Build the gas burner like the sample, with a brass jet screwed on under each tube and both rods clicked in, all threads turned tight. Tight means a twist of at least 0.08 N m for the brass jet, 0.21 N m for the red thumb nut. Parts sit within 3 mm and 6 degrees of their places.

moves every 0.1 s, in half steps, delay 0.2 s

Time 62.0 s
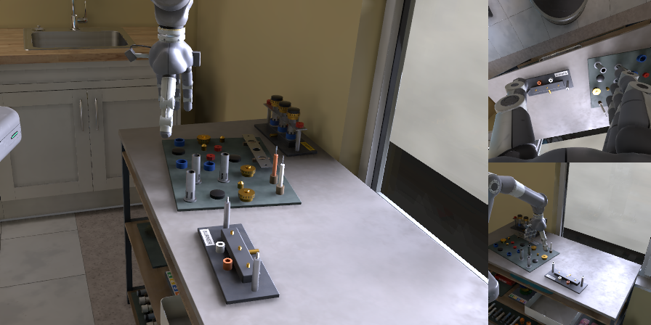C525 R468612550500600500501500600152t500408676i530590678m500590678r470590678e383499528

hold
B500500504
B500500513
B500500526
B500500539
R497500504 B500500550
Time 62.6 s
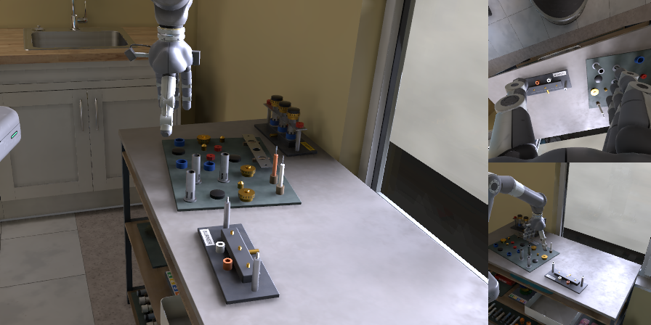C525 R467612555500600500497500600152t500408676i530590678m500590678r470590678e382499529

B500500559
B500500566
B500500571
B500500574
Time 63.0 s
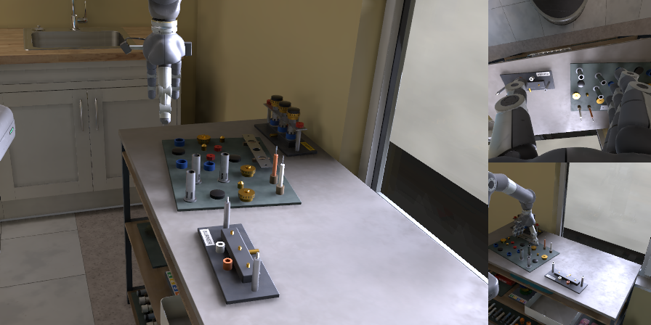C525 R459612578500600500479500598152t500408676i530590678m500590678r470590678e380499537

R500500500 B500500575
B500500573
B500500569
B500500563
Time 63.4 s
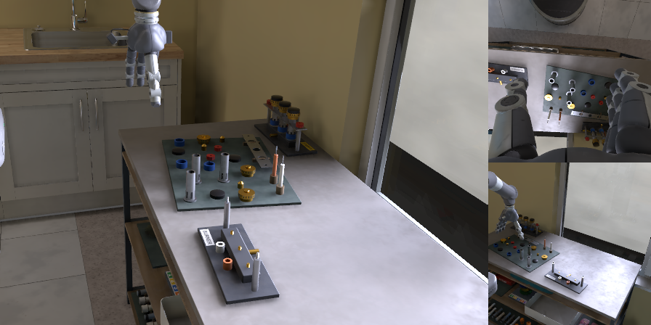C525 R442612604500600500458500591152t500408676i530590678m500590678r470590678e375499547

B500500555
B500500546
B500500535
R501500498 B500500522
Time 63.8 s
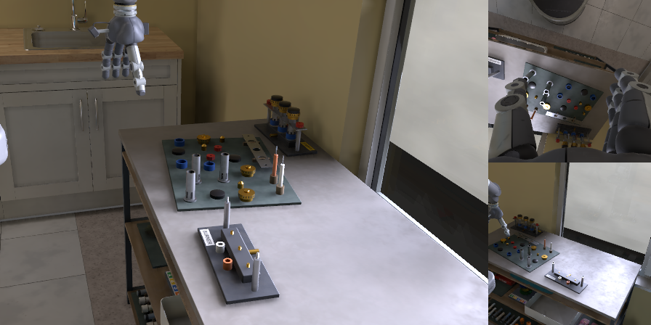C525 R426612621500600500443500582152t500408676i530590678m500590678r470590678e370499553

B501500509
R504500498 B507500501
R504500498 B520500499
B535500499
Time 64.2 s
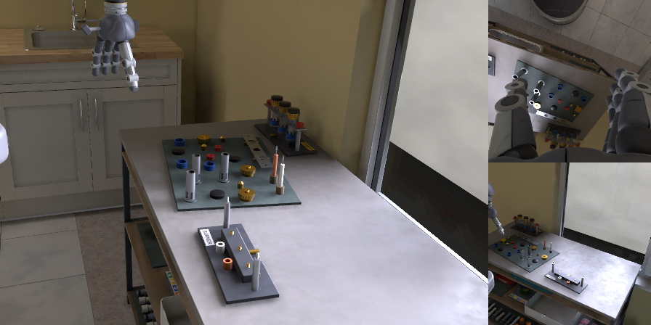C525 R423612625500600500439500580152t500408676i530590678m500590678r470590678e369499555

B547500500
R503502503 B554500500
B556500500
B552500500
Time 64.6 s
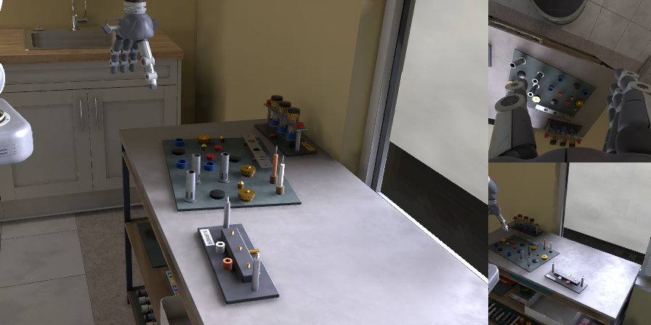C525 R438612637500600500440500580152t500408676i530590678m500590678r470590678e384499566

B544500500
B533500500
B518500500
hold
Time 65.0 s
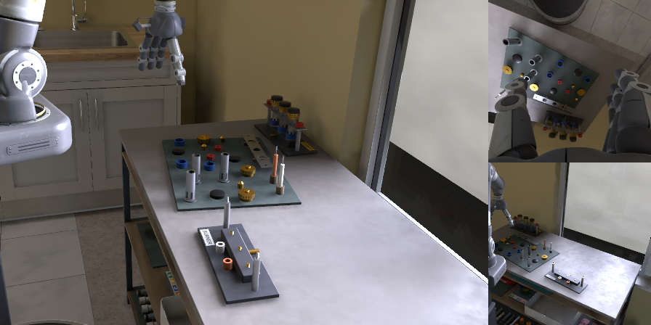C525 R454612649500600500440500580152t500408676i530590678m500590678r470590678e400499578

hold
hold
hold
hold
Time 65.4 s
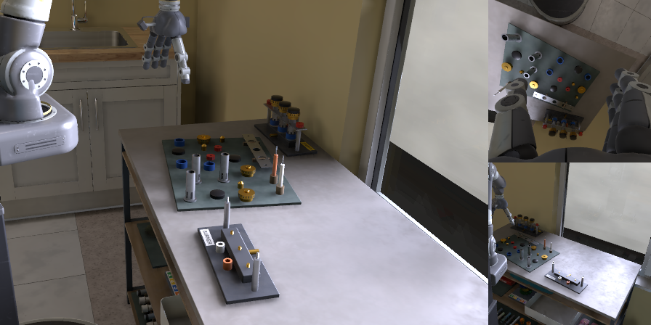C525 R455612649500600500439500580152t500408676i530590678m500590678r470590678e401499579

hold
E498500
E481500
E452500
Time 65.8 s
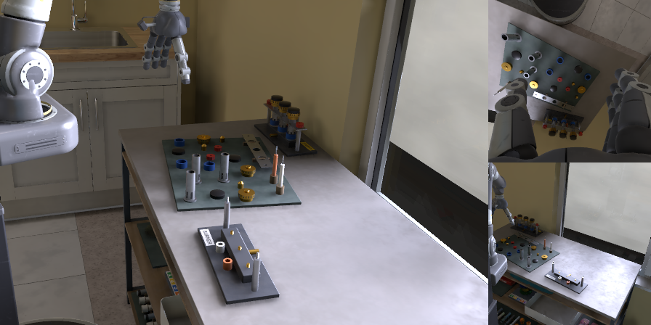C525 R455612649500600500439500580152t500408676i530590678m500590678r470590678e401499579

E420500
E399500
E396500
E414500
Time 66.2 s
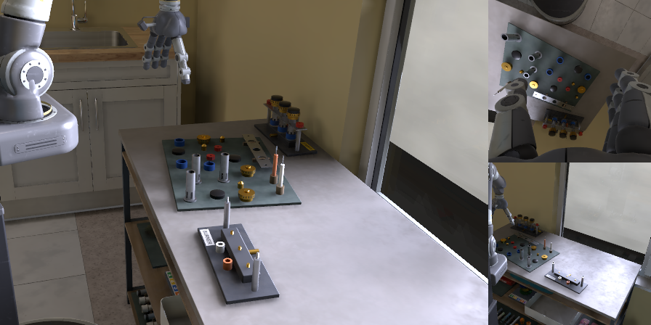C525 R455612649500600500439500580152t500408676i530590678m500590678r470590678e401499579

E447500
hold
hold
hold
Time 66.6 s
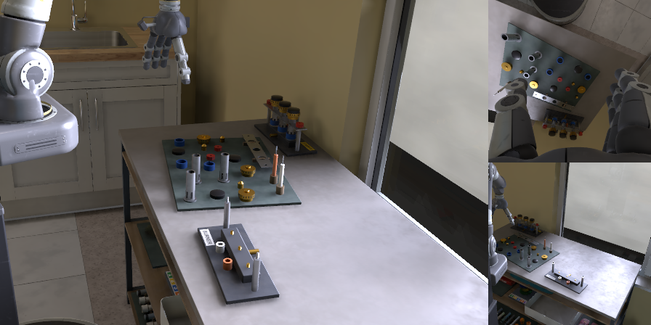C525 R455612649500600500439500580152t500408676i530590678m500590678r470590678e401499579

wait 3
Rr500501500
Ri500507497r500507497
Ri500517491r500517491
Ri500523487r500524487
Ri500522486r500522487
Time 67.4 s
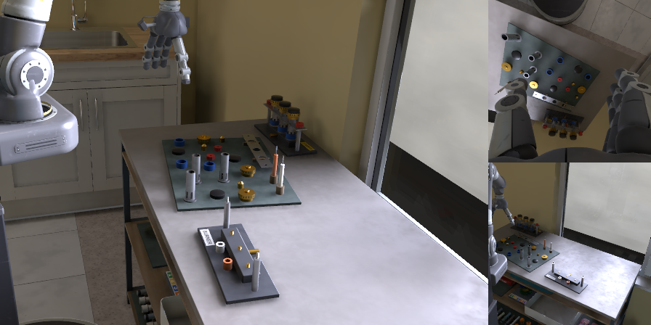C525 R455612649500600500439500580152t500408676i530593677m500590678r470594677e401499579

Ri500516489r500517488
Ri500511492
Ri500507495
Ri500505496r500505496
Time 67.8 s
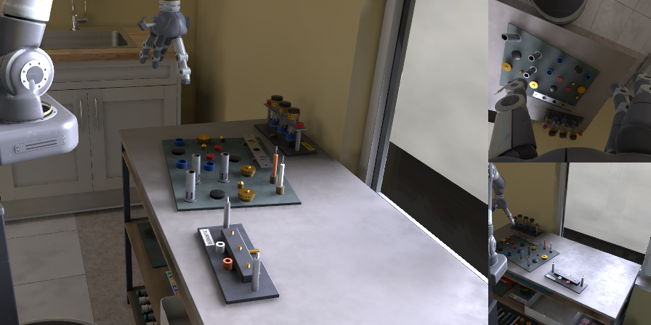C525 R455612649500600500439500580152t500407676i530618662m500590678r470619662e401499579

R502502502t500505500m500495500r500506495
R512514514500506500500t500512500i500502498m500488500
R522528528500510500500
R534544542500514500500t500510499m500490499
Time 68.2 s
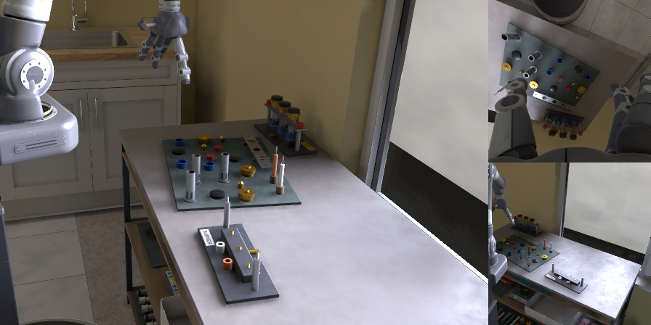C525 R455612650500600500440500580152t500410676i530624658m500587679r470623658e402500580

R542554552500518500500t500508499m500490499
R547558556500522500500t500507500m500489500
R547560556502522498500t500507500m500488500
R547560556502522498500t500507500m500487500
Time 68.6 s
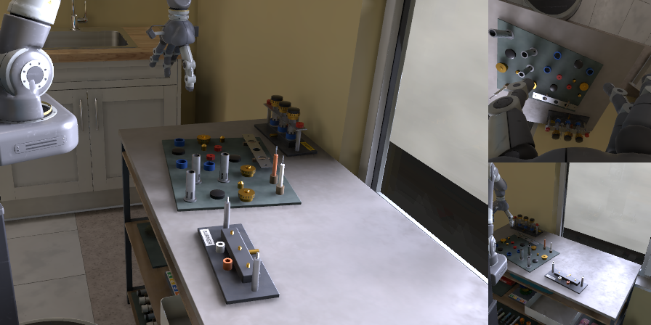C525 R463622660499600499450500587126t500423676i530625657m500572678r470624658e412508593

R549560559502522498500t500507500m500488500
R549562559502522498500t500508500m500488500
R549562559502522498500t500508499m500488500
R549560559502522498500t500509500m500488500
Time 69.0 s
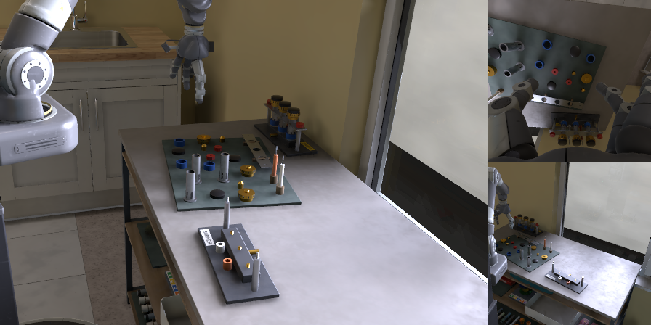C525 R474636672499600499466501594104t500430676i530625657m500558678r470624658e421520607

R549560559502522498500t500509500m500488500
R547560558502522498500t500510500m500488500
R547560558502520498500t500510500m500488500
R547564556502520498500t500510500m500488500
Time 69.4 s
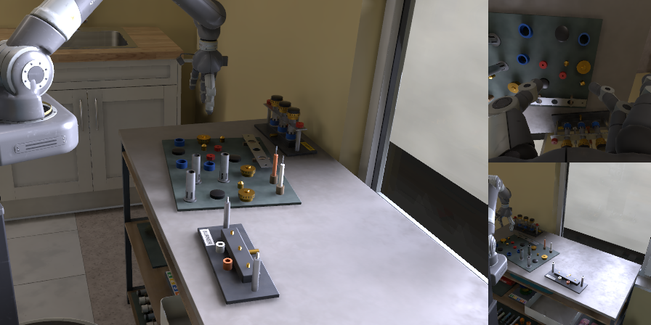C525 R484649685499600499482501598081t500439676i530625657m500544678r470624658e429538619

R544570550502520498500t500510500m500495500
R534574540502516498500t500511500m500495500
R524572528502510498500t500512500m500497500
R514558514t500512500
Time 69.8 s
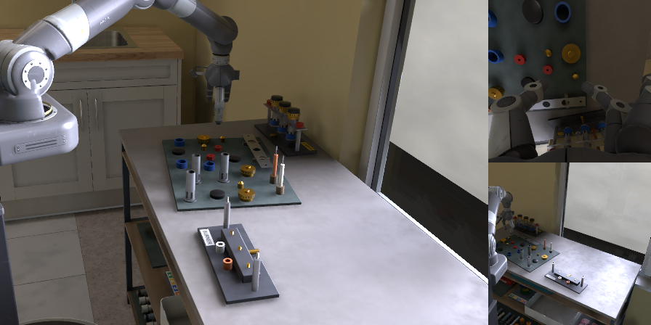C525 R494664697499600499497501600059t500450676i530625656m500533678r470624658e436560628

R507542505t500512500
R504520501t500503499i500499501m500494499r500501499
Rt500509497i500495504m500483495r500498502
Rt500502500i500500501m500498500r500501499
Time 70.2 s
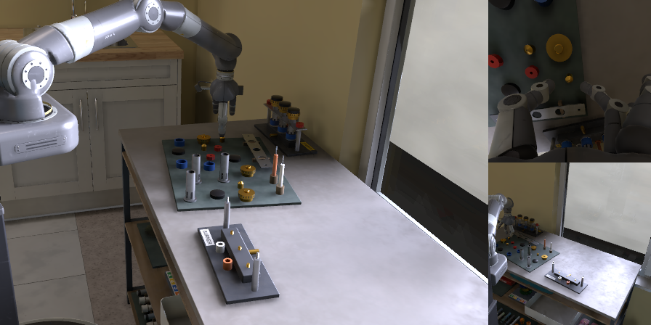C525 R496676700500600500500500600043t500463676i530625657m500530678r470624658e438569630

Rt500511498i500497503m500490497r500499500
R500502500t500502501i500503498m500501503r500503497
R500514500t500503501r500503497
R500524500t500502501m500500502
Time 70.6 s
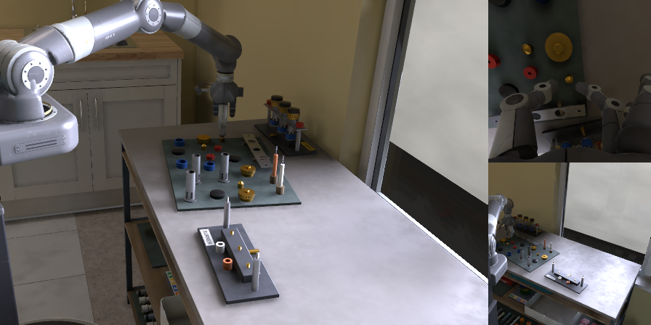C525 R496676699500600500500500600027t500469675i530623659m500520676r470621661e438569629

R500526500t500503501m500496501
R500522500t500504500m500495500
R500516500t500505500m500495500
R500512500t500505500m500494500
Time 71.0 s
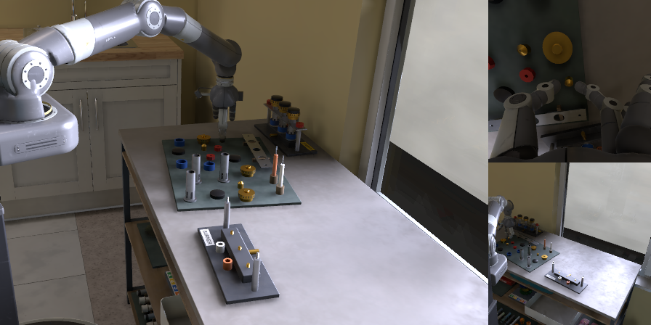C525 R496681699500600500500500600023t500472676i530625657m500518678r470621660e438572630

Rt500505500m500500499
Rt500501500m500501500
Rt500502499i500499501m500494498r500503497
Rt500505498i500495504m500488496r500499500
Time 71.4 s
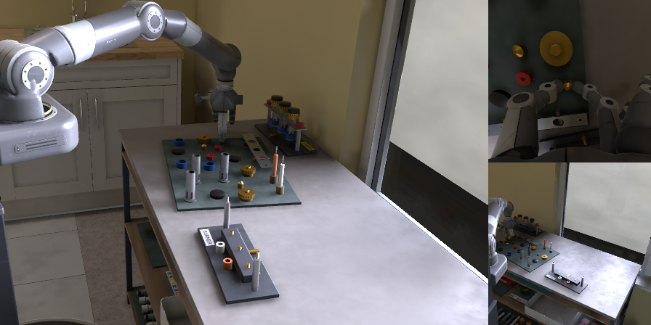C525 R496683699500600500500500600016t500476676i530625657m500516678r470621660e438573630

Rt500507497i500491508m500484494r500495504
Rt500508497m500487495r500493505
Rt500508497i500492506r500494504
Ri500492506r500496503
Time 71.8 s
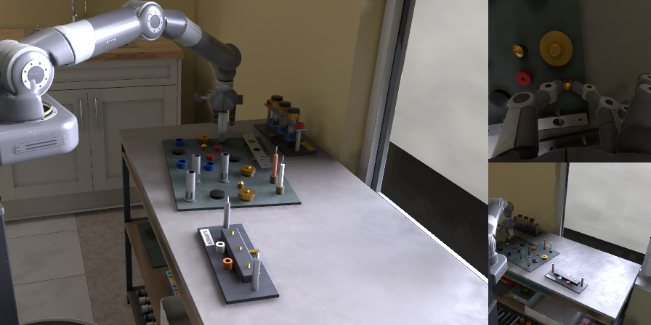C525 R496683699500600500500500600013t500477675i530618663m500513678r470613667e438573630

R500494500i500492506
R500472500i500492505r500502499
R500446500
R501418496500502500500i500498501
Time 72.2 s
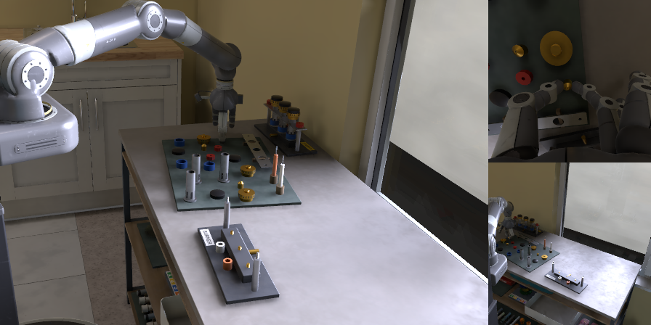C525 R496680700500600500500500600013t500477675i530609669m500513678r470608670e438571630

R501404484i500496502
R505410458500502500500i500495503
R508428428498506502500
R511456409498508502500i500496502r500499500e491416458
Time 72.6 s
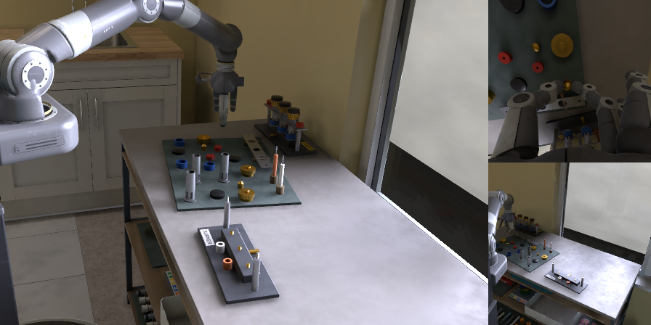C525 R497662695501600501501499600013t500477675i530604672m500513678r470609670e436556626

R511482396500508500500e493424454
R512496390500508500500e498436451
R512498389498508502500i500498501r500495503
R514498391498508502500i500497501r500493504
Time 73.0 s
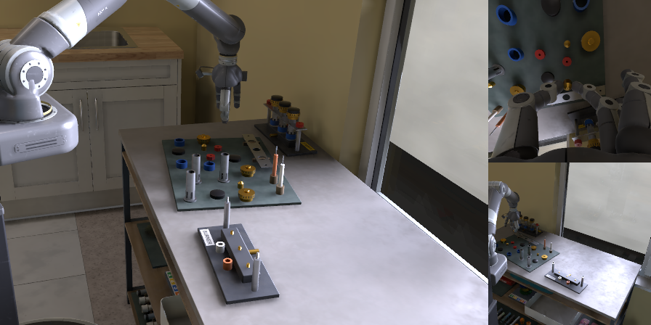C525 R499656674501600501507499600013t500477675i530599675m500513678r470607670e435538615

R514498391498508500500
R512498390500510500500
R512500390500510502500i500498501r500497501
R512500390498508502500
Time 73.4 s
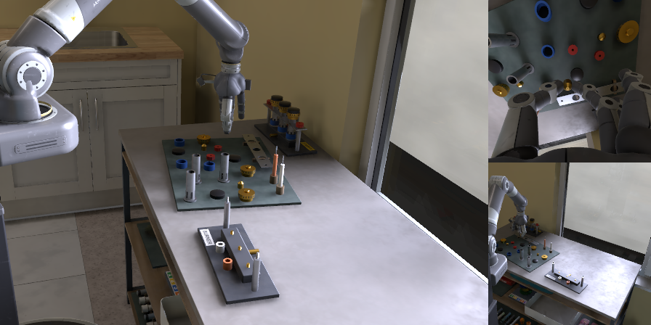C525 R502656649501600501514499599013t500477675i530596676m500513678r470601674e435528604

R512500390498508500500r500497501
R512498392498508500500r500496501
R512498392500508502500
R512500392500508502500
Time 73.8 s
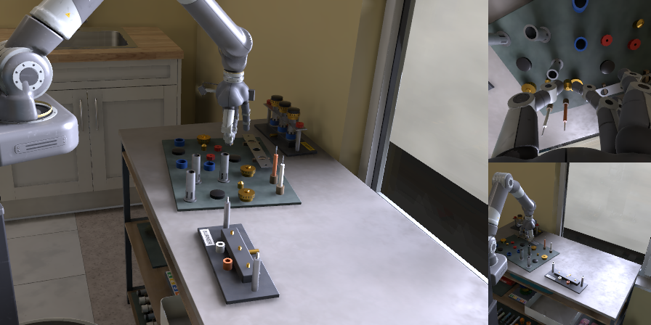C525 R504655625501600500520500598013t500477675i530595676m500513678r470597675e437522593

R512500390498508500500
R512498390498508500500
R514498393500508500500
R512500390500510502500
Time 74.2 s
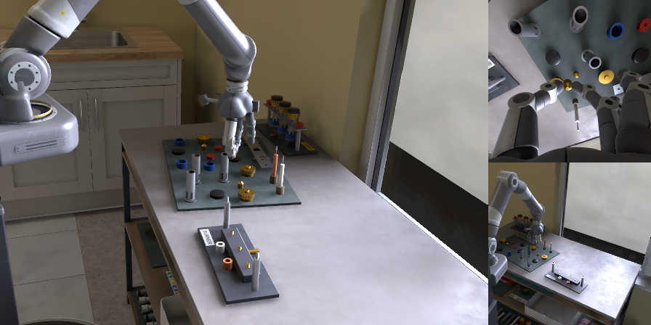C525 R507655601500600500526500597013t500477675i530595677m500513678r470595676e438518582

R512500390498510502500e508494463
R512498390498508500500e508494463
R514498393500508500500e509496457
R512500390500508500500
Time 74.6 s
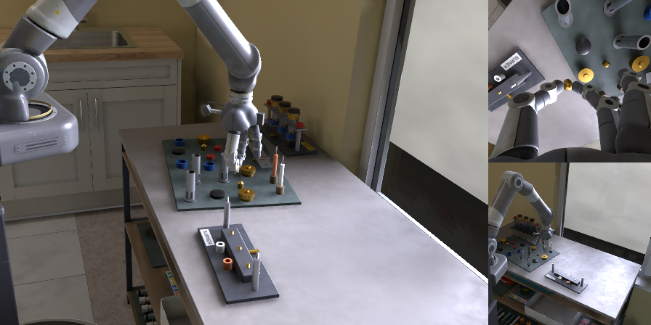C525 R510655577500600500532500595013t500477675i530595677m500513678r470595676e440516572

R512500390498508500500
R512498392498508500500
R512500392500510500500
R514500391500510500500
